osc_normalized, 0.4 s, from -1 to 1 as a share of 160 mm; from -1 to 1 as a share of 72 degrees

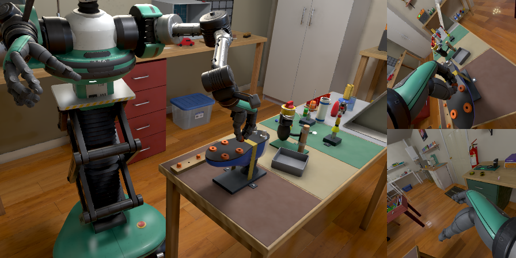R 527 -188 408, 63 56 -54, 69 -72 6, 96, tips 15 -12 123, 21 106 124, 4 106 125, -13 107 122, -28 104 102. L 564 274 201, -5 5 -100, 19 -98 -6, 6, tips 15 -35 124, 23 -55 125, 6 -57 126, -10 -43 56, -22 -42 51. Base. Camera 1136 -254 614, -75 47 -46, 51 86 5

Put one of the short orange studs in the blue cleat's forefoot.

[0.000, 0.000, 0.000, 0.000, 0.000, 0.000, -1.00, 0.000, 0.000, 0.000, 0.000, 0.000, 0.000, 0.000, 0.000, 0.000, 0.000, 0.000, 0.000, 0.000, 0.000, 0.000, 0.007, -0.005, -0.027, 0.002, 0.002, 0.022, 1.00, 0.002, 0.029, 0.012, -0.001, -0.013, 0.002, 0.004, -0.012, 0.006, 0.000, 0.000, 0.000, 0.000, 0.000, 0.000, 0.000, 0.000, 0.000]
